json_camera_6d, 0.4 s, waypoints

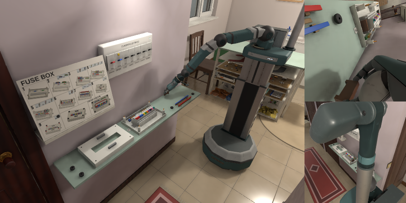R 132 -86 1712, -34 44 84, -74 43 -52, 30, tips 15 15 124, 14 76 125, 6 44 66. Base. Camera 936, 3 -83 -56
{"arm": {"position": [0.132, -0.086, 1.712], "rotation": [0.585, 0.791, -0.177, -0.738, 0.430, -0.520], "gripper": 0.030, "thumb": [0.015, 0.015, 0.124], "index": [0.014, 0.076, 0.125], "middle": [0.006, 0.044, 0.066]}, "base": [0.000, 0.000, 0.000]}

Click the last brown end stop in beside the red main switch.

{"arm": {"position": [0.131, -0.089, 1.710], "rotation": [0.590, 0.788, -0.179, -0.738, 0.436, -0.516], "gripper": 0.015, "thumb": [0.016, 0.039, 0.119], "index": [0.018, 0.052, 0.119], "middle": [0.006, 0.045, 0.063]}, "base": [0.000, 0.000, 0.001]}
